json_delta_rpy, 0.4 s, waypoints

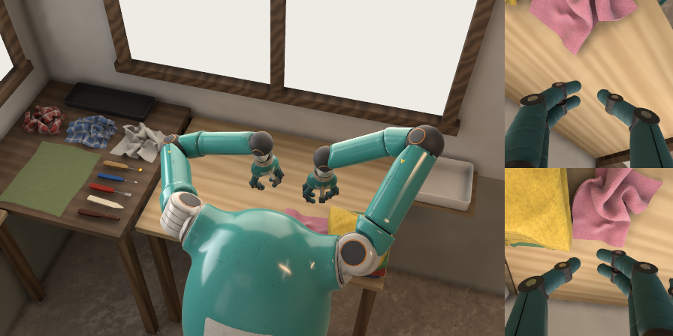R 391 -72 930, 18 6 -98, -28 96 1, 22, tips 0 -20 145, 12 18 147, -12 19 147. L 397 101 931, 19 -2 -98, -68 72 -15, 22, tips 0 20 146, 12 -18 147, -12 -19 147. Base. Camera -783 -255 2407, 63 21 -75, 30 -95 -2

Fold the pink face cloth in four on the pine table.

{"right": {"position": {"x": -68.0, "y": 2.9, "z": -24.2}, "rotation": {"roll": -0.3, "pitch": 6.3, "yaw": -26.8}, "thumb": {"thumb_x": 0.0, "thumb_y": 0.8, "thumb_z": 0.0}, "index": {"index_x": 0.0, "index_y": -0.2, "index_z": 0.1}, "middle": {"middle_x": 0.0, "middle_y": 0.1, "middle_z": -0.1}}, "left": {"position": {"x": -68.4, "y": -16.5, "z": -30.5}, "rotation": {"roll": 1.2, "pitch": 5.6, "yaw": -2.6}, "thumb": {"thumb_x": 0.0, "thumb_y": 0.1, "thumb_z": 0.0}, "index": {"index_x": 0.0, "index_y": -0.1, "index_z": 0.0}, "middle": {"middle_x": 0.0, "middle_y": -0.1, "middle_z": 0.0}}, "base": {"forward": -0.1, "left": -0.2, "turn_left": 0.0}}
